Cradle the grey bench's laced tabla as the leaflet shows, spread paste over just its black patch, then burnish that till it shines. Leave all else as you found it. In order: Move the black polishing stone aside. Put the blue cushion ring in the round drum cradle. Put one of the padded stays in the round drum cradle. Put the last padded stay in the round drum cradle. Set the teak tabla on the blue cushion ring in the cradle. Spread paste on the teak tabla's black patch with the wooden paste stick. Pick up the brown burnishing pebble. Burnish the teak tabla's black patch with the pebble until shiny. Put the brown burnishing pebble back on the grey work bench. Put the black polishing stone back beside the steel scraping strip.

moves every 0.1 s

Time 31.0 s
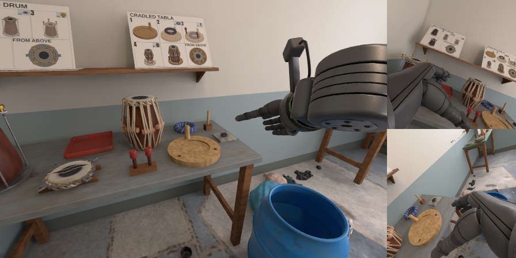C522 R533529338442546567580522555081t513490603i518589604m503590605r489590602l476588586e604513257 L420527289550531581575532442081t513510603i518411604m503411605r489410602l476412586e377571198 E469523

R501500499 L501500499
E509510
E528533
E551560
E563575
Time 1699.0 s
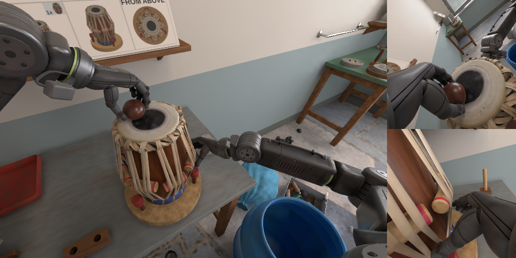C542 R494609336424557469462499592081t513489603i518589604m503590605r490590602l476588585e602586292 L465553325510599510430514430042t513488604i518435605m503432605r489437602l477437592e391555274 E486543

L494503493
L508503508
L520503520
L517503516
L501503500
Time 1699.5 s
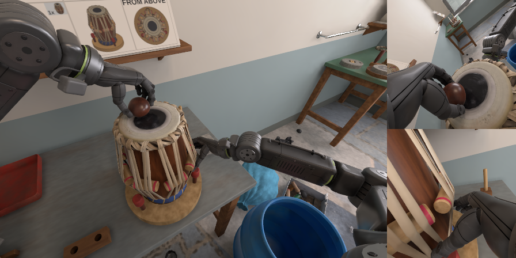C542 R494609336424557469462499592081t513489603i518589604m503590605r490590602l476588585e603586293 L468553329510599509430513430042t512488604i517435605m504433605r489438602l477437592e394555277 E486543

L486503485
L479503479
L487503487
L503503503
L513503513
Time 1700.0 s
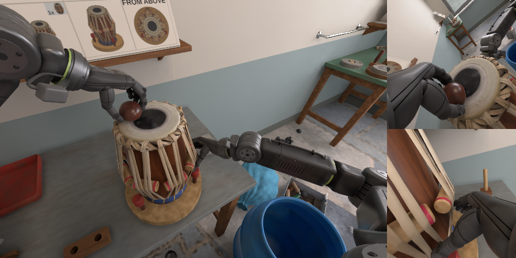C542 R494609336424557469462499592081t513489603i518589604m503590605r490590602l476588585e603586293 L465553326510599510430514430042t512488604i517435605m504432605r489438602l477437592e391556274 E486543

L513503512
hold
hold
hold
L501501500e499496499
L501500500t502474494i499513498m500508499r501504499e498493498
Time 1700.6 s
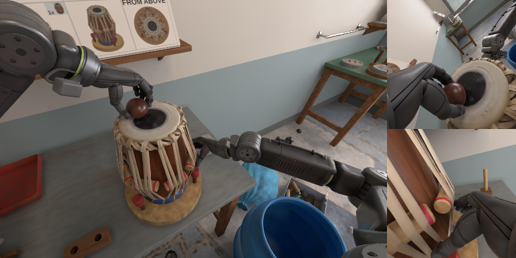C542 R494609336424557469462499592081t513489603i518589604m503590605r490590602l476588585e603586293 L467553328510599509430514430042t512489604i517435605m504433605r489438602l477437592e393555277 E486543

Lt500491499i500504500m500503500r500501500
Lt500501500i500499500m500499500r500499500l500499500
Lt499501500i500499500r500498500l500498500
Lt500501500i500498500m500498500r500498500l500497500
Lt500501500i500498500m500498500r500497500l500497500
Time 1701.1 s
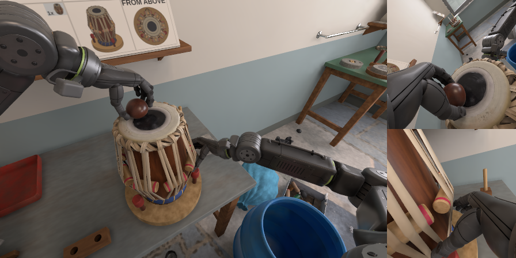C542 R494610336424557469462499592081t513489603i518589604m503590605r490590602l476588585e603586292 L467554328510599509430513430047t512491604i517433605m504431605r489436602l477436592e392554276 E486543

Lt500506500i500494500m500494500r500493500l500493500
Lt500507500i500494500r500491500l500490500
Lt500504500i500496500m499497500
Lt500499500m499500500
Lt500498500
Lt500498500
hold
